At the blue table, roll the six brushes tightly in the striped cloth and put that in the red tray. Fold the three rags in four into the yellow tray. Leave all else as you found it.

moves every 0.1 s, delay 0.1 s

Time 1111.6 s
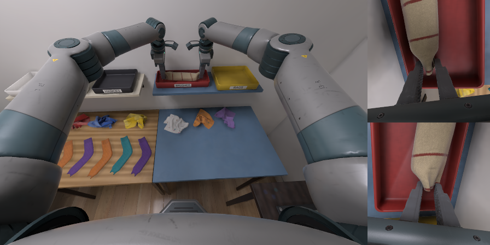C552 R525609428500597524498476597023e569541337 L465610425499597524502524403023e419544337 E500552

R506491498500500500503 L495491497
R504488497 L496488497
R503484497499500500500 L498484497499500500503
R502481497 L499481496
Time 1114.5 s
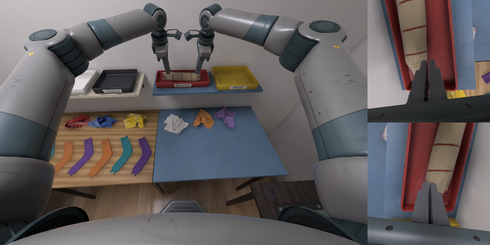C552 R516597415489596525495475597000e579534335 L475598414509596525504525403000e411538335 E500552

R483522489502499505500 L517522490502501495500
R489523493 L510522493501501497500
R495521497 L505521497
R499518499500500501500 L501518499
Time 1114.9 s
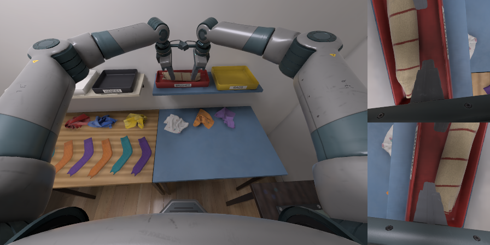C552 R510606412484595527496472596000e582539335 L481606411514595527504527404000e408543335 E500552

R500514499 L500514500
R501508501 L500508502
R501504504 L500503504
R500500507 L500501506
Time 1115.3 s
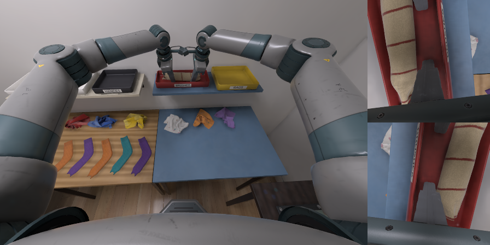C552 R510611413483595527496472596000e583543335 L481611412514595527504527404000e409547335 E500552

R500500509e487501503 L500500508
R499499509 L500500509
R500498508 L500499508
R500498507 L500499507
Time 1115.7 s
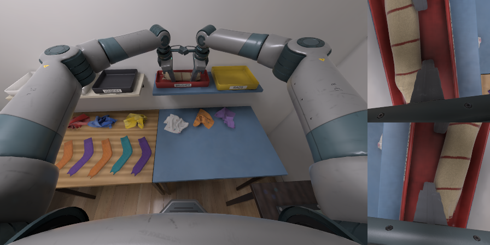C552 R510611416483595526496473596000e580543336 L481611415514595527504527404000e411548335 E500552

R500499506 L500498506
R500499506 L500498506
R500499506 L500498506
R500498505 L500499505
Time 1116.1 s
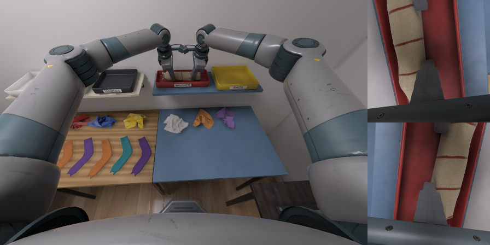C552 R510611419483595526496473596000e577544336 L481611418514595527504527404000e414548336 E500552

R500498504 L500499504
hold
R500499500
hold
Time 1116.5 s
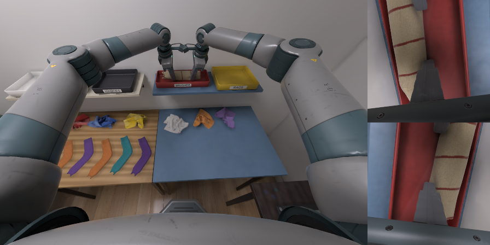C552 R510611421483595526496472596000e576544337 L481611420514595527504527404000e415548336 E500552

hold
hold
hold
R500499499
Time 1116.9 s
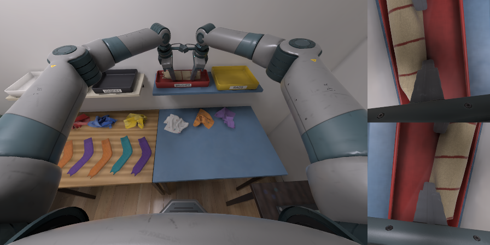C552 R510611421483595527496472596000e575544337 L481611420514595527504527404000e415548336 E500552

hold
hold
hold
R500499501 L500499500
R500498502 L500498502
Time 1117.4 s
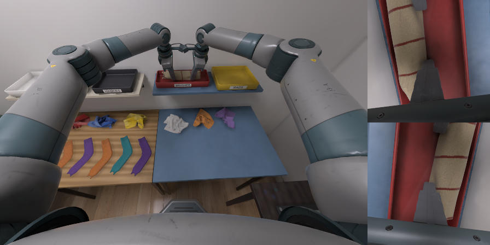C552 R510611421483595527496472596000e575544337 L481611420514595527504527404000e415548336 E500552

R500498503499500500500 L500498503499500500500
R500499502498500500500 L500499502
R500499501498500500500 L501499501498500500500
R500499499498500500500 L501499500498500500500
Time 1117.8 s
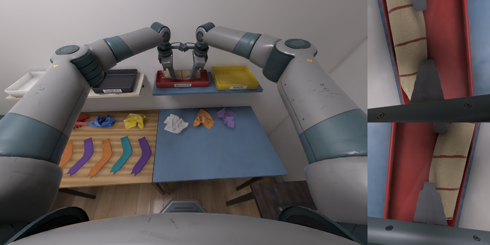C552 R510611423483595525496474596000e573544337 L481611421514595526504526404000e417548337 E500552

L501499499498500500500
R500499498499500500500 L500499499
hold
hold
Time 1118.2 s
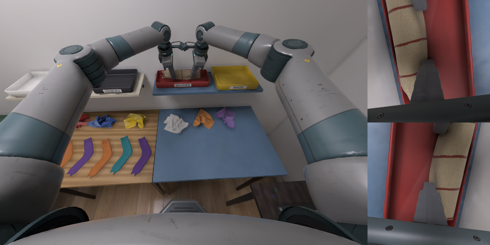C552 R510611423483596523496476597000e571545337 L481611422514596524504524403000e419548337 E500552

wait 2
R500499497 L500498497
R500499495 L500498495
R500498494 L500498493
R500498492 L500499492e498499499
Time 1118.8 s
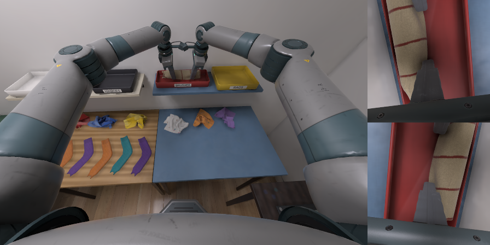C552 R510611422483596523496476597000e572545337 L481611421514596524504524403000e419548337 E500552

R500498491 L500498491e498497499
R501498490 L500498490
R501497489 L500497488
R501494489 L500495489
